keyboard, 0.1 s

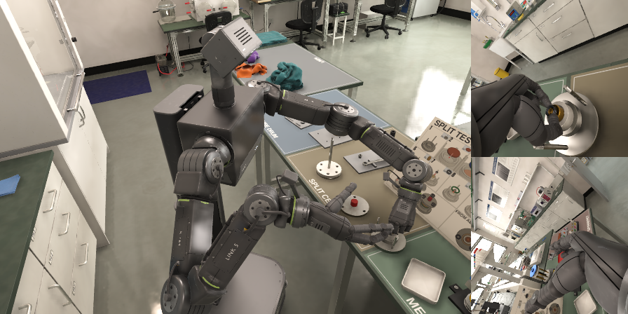R 216 443 404, 91 -5 40, 40 27 -88, 81, tips 13 -10 103, 18 89 104, 3 90 105, -11 90 102, -24 88 86. L 423 797 623, 1 100 0, 57 0 82, 6, tips 16 -25 90, 16 -50 91, 6 -38 54, -8 -35 48, -18 -35 44. Base. Camera 852, -5 60 80, 100 8 0

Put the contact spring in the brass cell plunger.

L> x2 thumb 1 1 0 index 0 -2 1
